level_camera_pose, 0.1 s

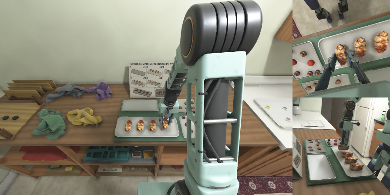R 123 614 429, 0 100 1, -100 0 0, 39. Base. Camera 1569, 0 68 73, 100 0 0
R531654357500600501400500500039 B500500500

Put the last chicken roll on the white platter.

R531653357500600500400500500038
